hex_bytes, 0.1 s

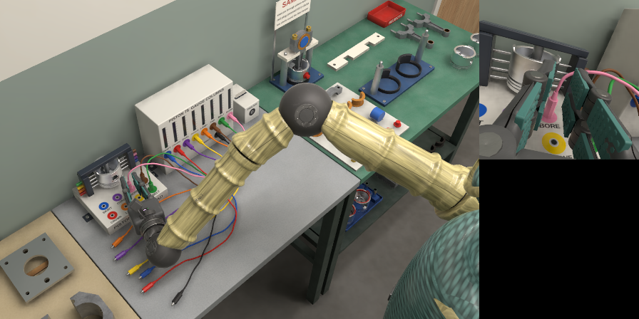R -290 1083 863, -47 2 88, 88 -1 47, 20. Camera 1174, 0 75 66, 100 0 0

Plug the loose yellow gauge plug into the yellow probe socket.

8197F07597DC67E89DD20
